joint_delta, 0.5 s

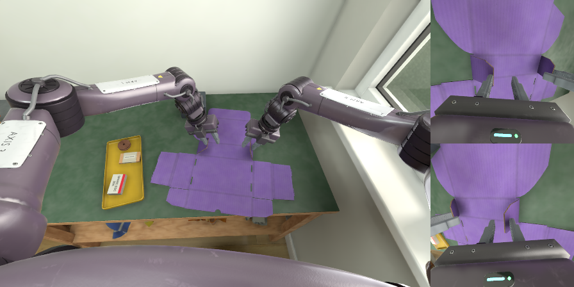R joints 80 29 -98 73 -61 9 134, 555 -84 73, 0 33 -94, 1 -94 -33, 32. L joints 82 26 -102 72 -59 12 134, 560 65 76, -1 -34 -94, -6 -94 34, 41. Torso joints 789. Base. Head 6 54. Camera 127 7 670, 58 6 -81, 10 -100 0

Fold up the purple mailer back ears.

R446469487451583513484499 L436464500440566505473491 T502 B500500500
